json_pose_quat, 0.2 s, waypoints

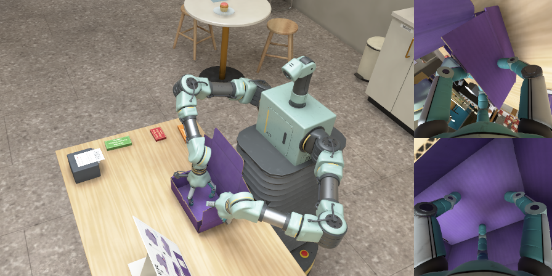R 458 -28 819, -1 -1 -100, -89 -46 1, 88, tips 0 -53 147, 45 25 148, -45 24 148. L 470 135 928, -7 -65 -76, 2 76 -65, 21, tips 0 38 145, 8 -4 130, -7 -4 130. Base. Camera 1045 907 2127, -41 -62 -67, -85 52 4
{"right": {"position": [0.458, -0.028, 0.819], "rotation": [0.006, 0.855, -0.519, -0.003], "gripper": 0.088, "thumb": [0.000, -0.053, 0.147], "index": [0.045, 0.025, 0.148], "middle": [-0.045, 0.024, 0.148]}, "left": {"position": [0.470, 0.135, 0.928], "rotation": [0.031, -0.022, -0.937, 0.348], "gripper": 0.021, "thumb": [0.000, 0.038, 0.145], "index": [0.008, -0.004, 0.130], "middle": [-0.007, -0.004, 0.130]}, "base": [0.000, 0.000, 0.000]}

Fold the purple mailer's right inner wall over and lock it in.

{"right": {"position": [0.459, -0.027, 0.807], "rotation": [0.000, 0.854, -0.520, 0.000], "index": [0.045, 0.024, 0.149], "middle": [-0.047, 0.022, 0.149]}, "left": {"position": [0.474, 0.188, 0.938], "rotation": [0.033, -0.021, -0.929, 0.369], "gripper": 0.006, "thumb": [0.000, 0.016, 0.133], "index": [0.009, -0.005, 0.133], "middle": [-0.009, -0.005, 0.133]}}
